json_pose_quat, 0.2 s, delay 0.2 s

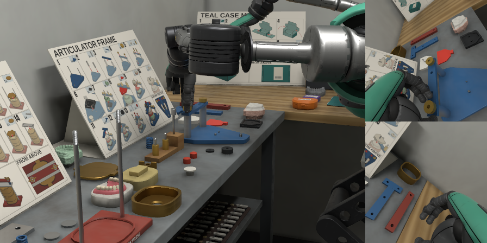R 521 -429 175, 1 -1 -100, 100 -1 1, 30, tips 15 24 124, 24 69 125, 6 70 125, -10 40 66, -22 39 59. L 533 -31 100, 0 1 -100, -37 93 1, 29, tips 15 -25 124, 24 -69 125, 6 -69 126, -10 -41 64, -21 -39 58. Base. Camera -33 1378 479, 37 -89 -27, -93 -38 -1
{"right": {"position": [0.521, -0.429, 0.175], "rotation": [0.006, 0.710, 0.704, -0.001], "gripper": 0.030, "thumb": [0.015, 0.024, 0.124], "index": [0.024, 0.069, 0.125], "middle": [0.006, 0.070, 0.125], "ring": [-0.010, 0.040, 0.066], "little": [-0.022, 0.039, 0.059]}, "left": {"position": [0.533, -0.031, 0.100], "rotation": [0.002, -0.187, 0.982, 0.006], "gripper": 0.029, "thumb": [0.015, -0.025, 0.124], "index": [0.024, -0.069, 0.125], "middle": [0.006, -0.069, 0.126], "ring": [-0.010, -0.041, 0.064], "little": [-0.021, -0.039, 0.058]}, "base": [0.000, 0.000, 0.000]}

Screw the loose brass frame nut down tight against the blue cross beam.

{"right": {"position": [0.521, -0.428, 0.174], "gripper": 0.031, "ring": [-0.010, 0.041, 0.065], "little": [-0.021, 0.039, 0.059]}, "left": {"position": [0.533, -0.032, 0.100], "rotation": [0.002, -0.530, 0.848, -0.002], "ring": [-0.010, -0.040, 0.066], "little": [-0.021, -0.039, 0.059]}}
